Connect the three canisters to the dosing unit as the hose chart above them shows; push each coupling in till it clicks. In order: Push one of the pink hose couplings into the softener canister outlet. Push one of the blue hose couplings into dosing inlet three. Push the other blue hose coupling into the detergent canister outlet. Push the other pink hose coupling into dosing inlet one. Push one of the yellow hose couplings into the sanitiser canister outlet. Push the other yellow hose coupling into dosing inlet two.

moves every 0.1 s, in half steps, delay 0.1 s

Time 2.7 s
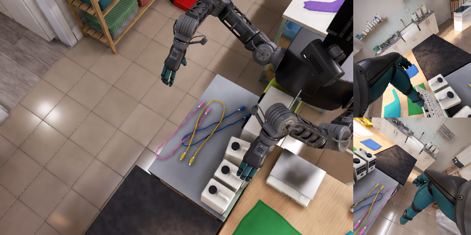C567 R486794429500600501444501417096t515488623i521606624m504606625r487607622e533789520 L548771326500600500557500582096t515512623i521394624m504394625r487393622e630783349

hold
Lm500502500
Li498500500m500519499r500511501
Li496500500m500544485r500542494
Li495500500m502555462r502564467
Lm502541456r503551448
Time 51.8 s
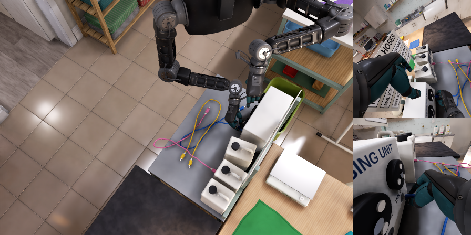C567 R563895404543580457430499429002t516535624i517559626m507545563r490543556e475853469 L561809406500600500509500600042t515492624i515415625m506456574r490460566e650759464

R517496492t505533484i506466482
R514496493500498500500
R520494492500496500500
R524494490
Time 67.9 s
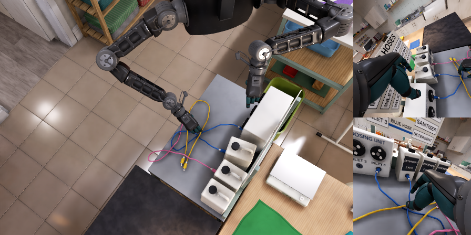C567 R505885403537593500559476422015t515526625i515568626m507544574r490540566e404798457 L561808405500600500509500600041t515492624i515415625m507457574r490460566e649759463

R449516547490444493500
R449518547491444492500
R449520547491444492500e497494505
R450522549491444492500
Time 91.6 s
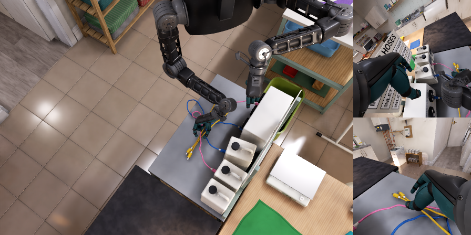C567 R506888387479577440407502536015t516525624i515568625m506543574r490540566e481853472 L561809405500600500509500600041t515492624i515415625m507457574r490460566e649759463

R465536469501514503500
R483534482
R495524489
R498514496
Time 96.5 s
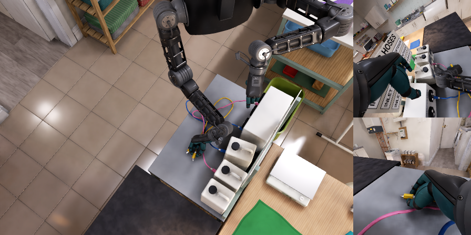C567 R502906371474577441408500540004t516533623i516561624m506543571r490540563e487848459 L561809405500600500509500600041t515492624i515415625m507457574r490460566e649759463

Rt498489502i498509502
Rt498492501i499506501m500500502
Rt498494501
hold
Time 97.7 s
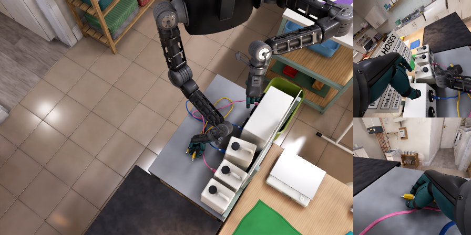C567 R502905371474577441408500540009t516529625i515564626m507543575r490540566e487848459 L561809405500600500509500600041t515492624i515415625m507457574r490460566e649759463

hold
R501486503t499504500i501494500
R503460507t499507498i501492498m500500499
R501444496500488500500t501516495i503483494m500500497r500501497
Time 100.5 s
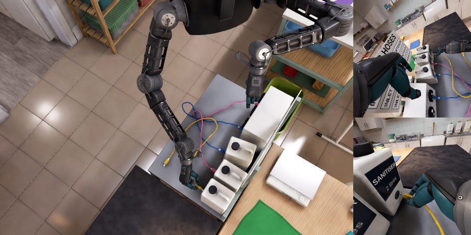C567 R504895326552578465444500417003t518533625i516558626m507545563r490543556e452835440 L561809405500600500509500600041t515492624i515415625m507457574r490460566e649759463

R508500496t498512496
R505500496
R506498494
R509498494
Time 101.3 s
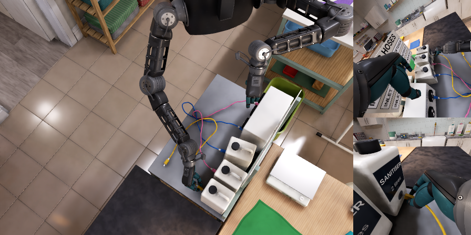C567 R506896325549580466444500417003t514533625i516558626m507545563r490543556e454834439 L561809405500600500509500600041t515492624i515415625m507457574r490460566e649759463

Rt505524491i504477490
Rt504525491i502475489
R503498502
R497498505
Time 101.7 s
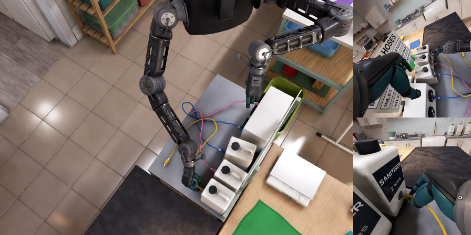C567 R506896325549580466444500417003t514533625i516558626m507545563r490543556e454834439 L561809405500600500509500600041t515492624i515415625m507457574r490460566e649759463

R490500508
R486500510t504520493i502480492
R487500508t503513496i501487495
R494502506
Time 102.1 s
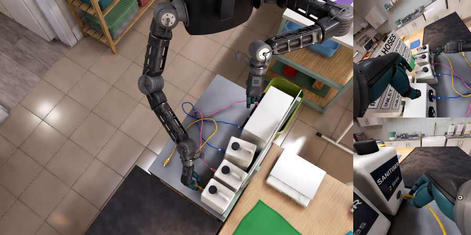C567 R504895327550580466444500417003t516533625i516558626m507545563r490543556e451835441 L561809405500600500509500600041t515492624i515415625m507457574r490460566e649759463

Ri502488496
Rt501513496
hold
hold
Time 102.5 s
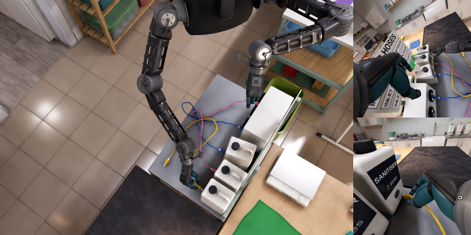C567 R504895327550580466444500417004t517533625i516558626m507545563r490543556e451835441 L561809405500600500509500600041t515492624i515415625m507457574r490460566e649759463

R504496498502496504500
R511494495506492506500
R510494492506492506500
R509498494504494508500
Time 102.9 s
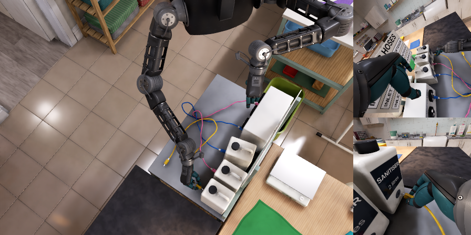C567 R505895327549582470447500415004t517533625i516559626m507545563r490543556e451833438 L561809405500600500509500600041t515492624i515415625m507457574r490460566e649759463

R507500497504496505500
R507500497502498501500
R505498496
R505500496t500512496i503486495
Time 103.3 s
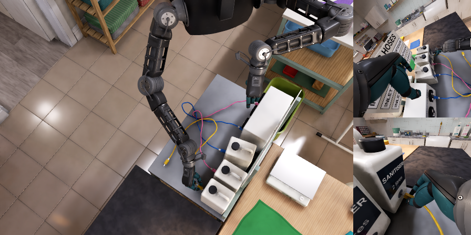C567 R506895326547584473449500414004t517533625i516559626m507545563r490543556e453832437 L561809405500600500509500600041t515492624i515415625m507457574r490460566e649759463

R506500494
R508500496
Ri501487496
Rt501514496i501486495
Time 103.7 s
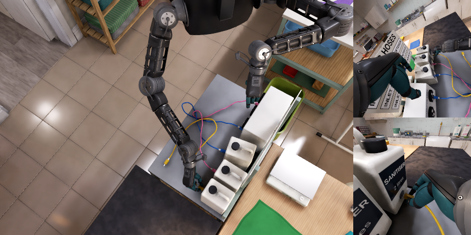C567 R507895325547584473449500414004t516532625i517558626m507545563r490543556e454832436 L561809405500600500509500600041t515492624i515415625m507457574r490460566e649759463

Rt501517495i502484494
Rt501513497i502487496
R504498498t501517495i503483494
R506498494502502504500t502525491i504476489r500500501
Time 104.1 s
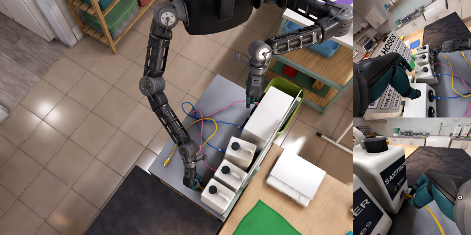C567 R507895325547584473449500414004t516532625i516558626m507545563r490543556e454832436 L561809405500600500509500600041t515492624i515415625m507457574r490460566e649759463

R511496491504504505500t503530488i506470485
R514496490502504504500t504533485i506467482
R516498491t505536483i506465480r500500499
R517500492t507536483
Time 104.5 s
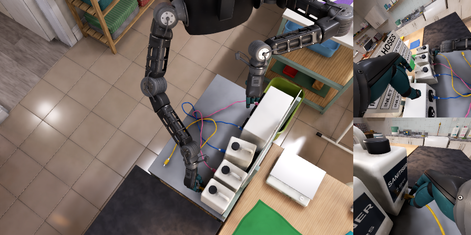C567 R508894324544586473447500415003t513533625i516557626m507545563r490543557e457831435 L561809405500600500509500600041t515492624i515415625m507457574r490460566e649759463

R518498491500498500500
R522498488
R525498488499500497500
R529496488499510497500t507536483i507466481
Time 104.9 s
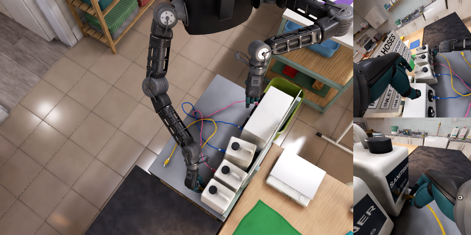C567 R509895323543586474447500415002t512533624i516557626m507545563r490543555e459831434 L560809405500600500509500600041t515492624i515415625m507457574r490460566e649759463

R535496487498518499500
R541494486497522498500
R541494486498522496500
R543494486498514496500
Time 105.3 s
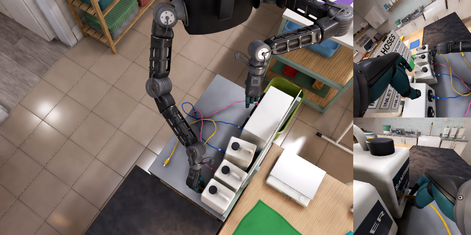C567 R510894322538587468435500424001t504535623i516557626m507545563r490543555e466832433 L560809405500600500509500600041t515492624i515415625m507457574r490460566e649759463

R544494484
R544492484
R543492486
hold
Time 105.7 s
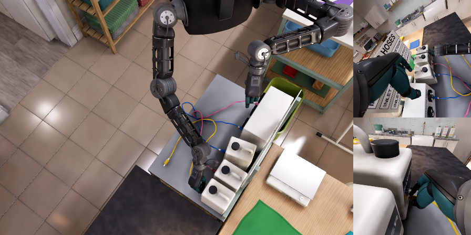C567 R512894321536587466431500428000t499537621i516557626m507545563r490543555e469831432 L560809405500600500509500600041t515492624i515415625m507457574r490460566e649759463

R542492487
hold
hold
R536492490t510517495i504481492e504494493
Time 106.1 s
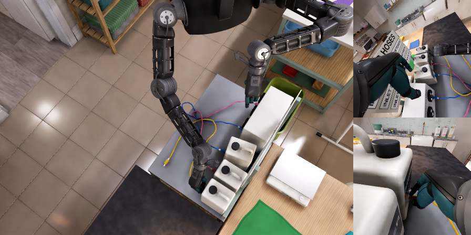C567 R512894321536587466431500428000t499537621i516557626m507545563r490543555e469831432 L560809405500600500509500600041t515492624i515415625m507457574r490460566e649759463

R529492496t500499500i500499500
R527492496492488490500t500497500i499502500
R521492495490484483500t498495500i497503499
R497500505488482482500t504493501i500505499m500500502r500499503
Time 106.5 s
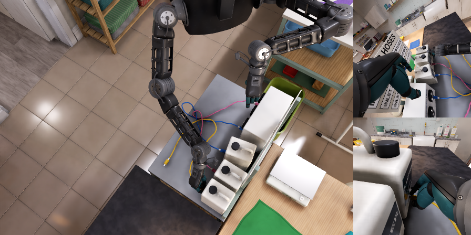C567 R513894322541584465434501424004t500534621i515562626m507545563r490543555e464832434 L561809405500600500509500600041t515492624i515415625m507457574r490460566e649759463

R479504513488482482500t510494502i500504498m500497504r500498506
R461506519490486486500t511496502m500499507r500497507
R453510524494492491500t510499502i500500499m500500504r500498506
R470508516i500499501m500500503r500500505
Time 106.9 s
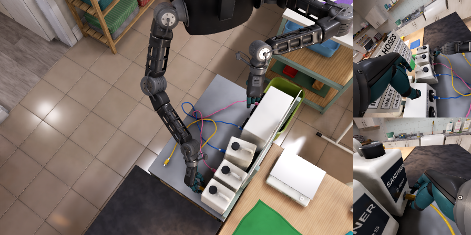C567 R507895326553577464442502418011t511528624i515566625m507543569r490540563e453835440 L561809405500600500509500600041t515492624i515415625m507457574r490460566e649759463

Rt504501501m500500502
hold
Rm499500502
R497500501m499500502
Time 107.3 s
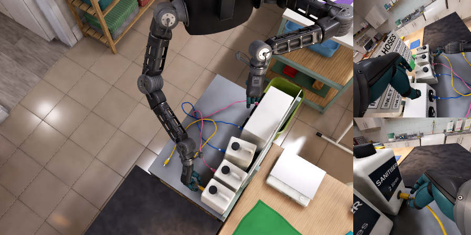C567 R505895327554576464443502418010t514529625i515565626m507543571r490541566e451835441 L561809405500600500509500600041t515492624i515415625m507457574r490460566e649759463

Rm500500502
Rt500506500i500494500m500501503
R498500499500498500500
R497500501t501506500i501493500
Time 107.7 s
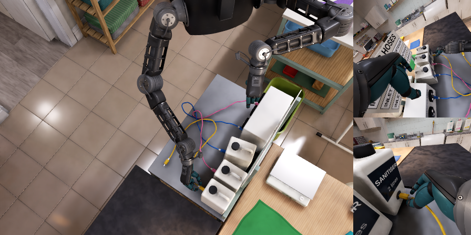C567 R505895327554576465443502418004t515533625i515561626m506543574r490541566e451835441 L561809405500600500509500600041t515492624i515415625m507457574r490460566e649759463

Rt500506500i501493500
Rt500501500i501494500
Rt500500499i501493499
R502498497t501510497i501491497
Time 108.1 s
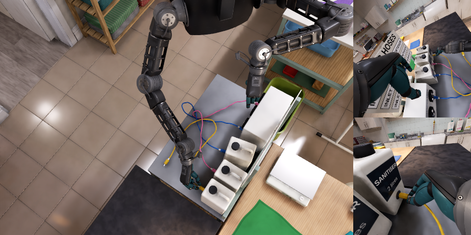C567 R505895327554577465443502418000t515534625i516556626m506544574r490541566e450835441 L561809405500600500509500600041t515492624i515415625m507457574r490460566e649759463

R509498494t502524491i503481491m500500497r500500498
R516496491t504535484i506470483r500500497
R519494489t505535483i507468481m500500497
R524492490m500500497r500500497
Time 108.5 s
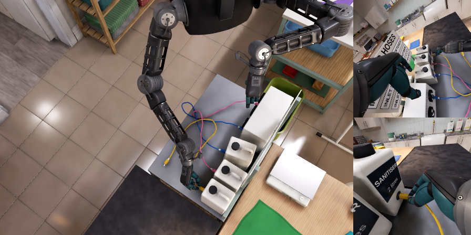C567 R505895326553577465443502418000t513538624i516555626m506544571r490541563e452834440 L560809405500600500509500600041t515492624i515415625m507457574r490460566e649759463

R529490488m500500497r500500497
R534490489i507468482m500500497
R536490490m500500497r500501497
R539490492
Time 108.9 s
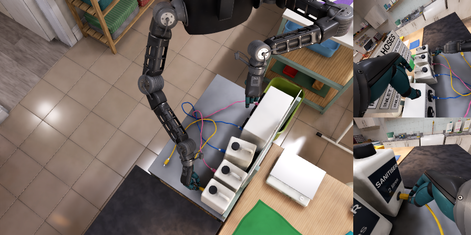C567 R505895326552578465442502419000t512538624i516555625m506544568r490541560e453834439 L560809405500600500509500600041t515492624i515415625m507457574r490460566e649759463

Rm500500497r500501497
R535494495
R534494499m500500497r500501498
hold
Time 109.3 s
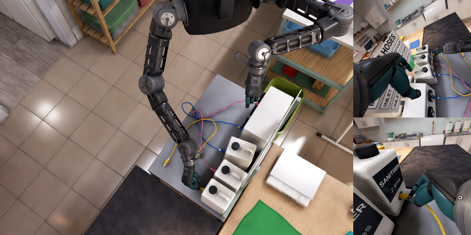C567 R507894326552578464442501419000t513538624i516555626m506544565r490542557e454835440 L560809405500600500509500600041t515492624i515415625m507457574r490460566e649759463

R534494496
Rm500501499
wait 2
R522496496
R512500496
R504502498e492494497
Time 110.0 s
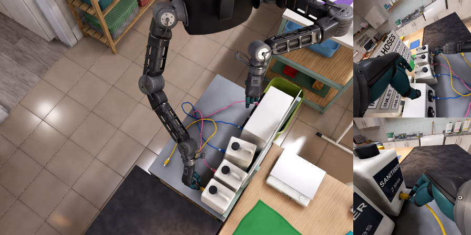C567 R507894326552577464442502418000t513538624i516555626m506545563r490543556e453835440 L561809405500600500509500600041t515492624i515415625m507457574r490460566e649759463

R498504499
R498504499
hold
hold
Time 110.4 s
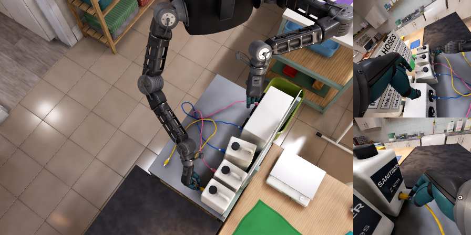C567 R506895326554576464443502418000t513538624i516555626m506545563r490543556e452834440 L561809405500600500509500600041t515492624i515415625m507457574r490460566e649759463

Rt506530486i506471484
Rt504514494i503487493m500500503r500499504
Rt502494500i500506499m500497507r500500506
Rt501488500i498513500m500499506r500498509
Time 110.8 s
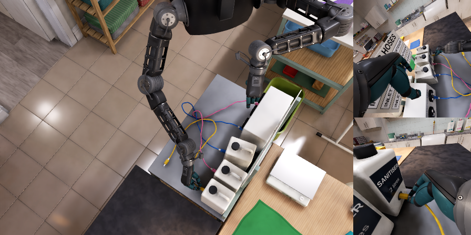C567 R506895326554577465443502418000t514537624i517556625m506544566r490542560e452834440 L561809405500600500509500600041t515492624i515415625m507457574r490460566e649759463

R500500500t501487500i498514500
Ri498510501m500500502
Rt500497500i499503500m500500502
Rm500500502
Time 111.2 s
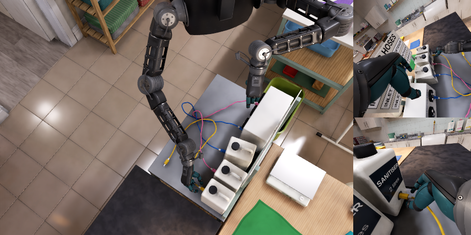C567 R506895326554577465443502418016t515525624i515569625m507543571r490540566e452834440 L561809405500600500509500600041t515492624i515415625m507457574r490460566e649759463

Ri500499500m500500502
Rt500501500i500499500m500500502
R500498500m500500502
R500496500m500500502
R491486506
R476470518
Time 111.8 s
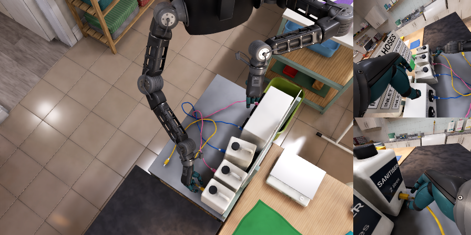C567 R506894326554576465443502418015t515526624i515569625m507543574r490540566e450834440 L561809405500600500509500600041t515492624i515415625m507457574r490460566e649759463

R463464533500512500500
R462470546500534500500
R468478555500548500500e489526545
R470480559500554500500e501526542
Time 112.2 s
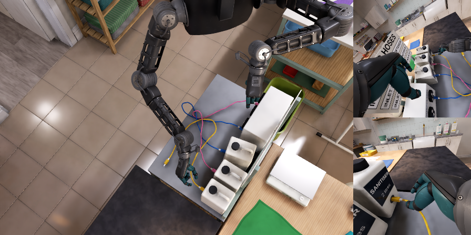C567 R498887335545577454428502431015t515526624i515569625m507543574r490540566e443837449 L561809405500600500509500600041t515492624i515415625m507457574r490460566e649759463

R465482556500558500500e513528535
R468488558500558500500e523528530
R471492558499558502500e529526525
R470496555499558502500
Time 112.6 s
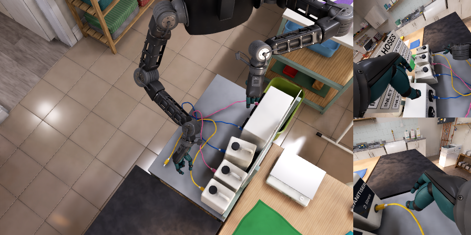C567 R489884347522577440406501467015t515526624i515568625m507543574r490540566e447842456 L561809405500600500509500600041t515492624i515415625m507457574r490460566e649759463

R470502555500558500500
R469508556502556501500
R469514556502556501500
R470516555501558503500
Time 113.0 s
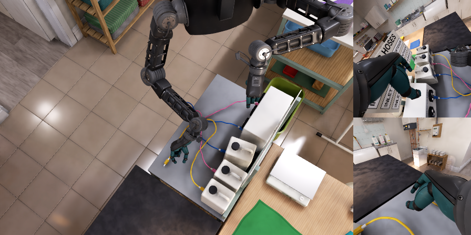C567 R481885359496577436400501508015t515526624i515568625m507543574r490540566e455847460 L561809405500600500509500600041t515492624i515415625m507457574r490460566e649759463

R471520553501558503500e574524523
R471522553502558501500e580524528
R473530547502550501500
R475536527501536503500
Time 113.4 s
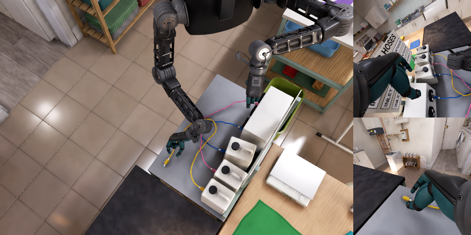C567 R474890370471577443412501547015t515526624i515568625m507543574r490540566e468851464 L561809405500600500509500600041t515492624i515415625m507457574r490460566e649759463

R480536508500522500500
R491532499500510500500
R496522495
R499510497
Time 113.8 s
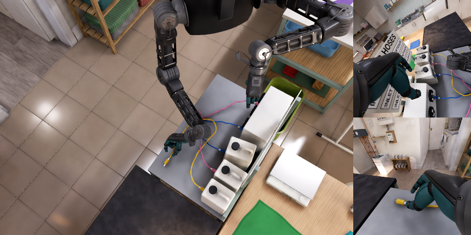C567 R470896371464576446417500555015t515526624i515568625m507543574r490540566e471851463 L561809405500600500509500600041t515492624i515415625m507457574r490460566e649759463

hold
hold
R491514484
R481530468501500498500
